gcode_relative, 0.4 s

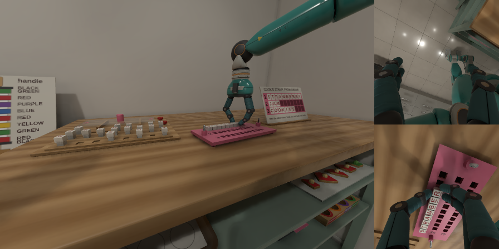R 349 -532 36, -3 1 -100, -100 -2 3, 16, tips 0 -18 145, 12 14 145, -12 18 147. L 289 332 258, 0 0 -100, 0 -100 0, 126, tips 0 75 145, 12 -74 147, -12 -74 147. Base. Head -46 14. Camera 163 -67 136, 68 -70 -24, -72 -70 0

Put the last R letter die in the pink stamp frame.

T1 G91 G1 X0.7 Y2.1 Z15.0 A0.0 B0.0 C0.0 S20.2
T1 M100 (thumb) 0.0 -1.3 0.2
T1 M100 (index) 0.0 3.2 1.2
